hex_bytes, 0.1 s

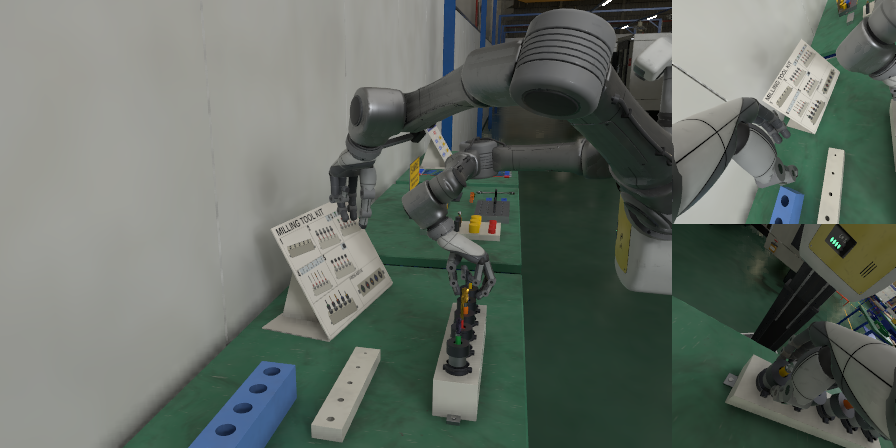R 295 500 1280, 0 100 1, 92 0 -38, 34, tips 15 26 134, 26 76 135, 7 75 135, -11 44 66. L 33 273 1095, 0 100 0, 43 0 -90, 45, tips 14 -20 134, 26 -81 136, 7 -81 135, -11 -43 71. Base. Camera 627, -1 25 97, 100 2 0

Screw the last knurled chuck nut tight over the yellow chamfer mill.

8028017F980580CAACD107F37B180D80983F7FF80A8338008007FC81780080080080080080090C800800800800800800800800800800800800800800800
